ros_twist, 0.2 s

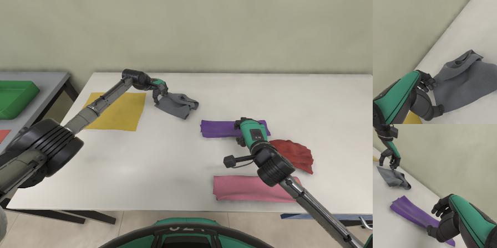R 428 -193 883, 49 1 -87, 87 1 49, 30, tips 15 24 124, 21 69 125, 4 69 125, -13 70 122, -28 71 109. L 669 124 835, 4 -2 -100, -90 44 -4, 46, tips 15 -16 124, 21 -77 125, 4 -77 125, -12 -78 121, -27 -80 109. Base. Head 0 49. Camera 104 0 1359, 61 0 -79, 0 -100 0

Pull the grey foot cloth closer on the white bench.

right_twist: {linear: {x: 0.000, y: 0.000, z: 0.000}, angular: {x: 0.00, y: 0.00, z: 0.00}}
right_gripper: {position: 0.030}
right_thumb: {thumb_x: 0.000, thumb_y: 0.000, thumb_z: 0.000}
right_index: {index_x: 0.000, index_y: 0.000, index_z: 0.000}
right_middle: {middle_x: 0.000, middle_y: 0.000, middle_z: 0.000}
right_ring: {ring_x: 0.000, ring_y: 0.000, ring_z: 0.000}
right_little: {little_x: 0.000, little_y: 0.000, little_z: 0.000}
left_twist: {linear: {x: 0.019, y: -0.002, z: -0.025}, angular: {x: 0.01, y: 0.03, z: -0.05}}
left_gripper: {position: 0.046}
left_thumb: {thumb_x: 0.000, thumb_y: 0.000, thumb_z: 0.000}
left_index: {index_x: 0.000, index_y: 0.000, index_z: 0.000}
left_middle: {middle_x: 0.000, middle_y: 0.000, middle_z: 0.000}
left_ring: {ring_x: 0.000, ring_y: 0.000, ring_z: 0.000}
left_little: {little_x: 0.000, little_y: 0.000, little_z: 0.000}
cmd_vel: {linear: {x: 0.000, y: 0.000}, angular: {z: 0.00}}
head: {pan: 0.00, tilt: 0.00}
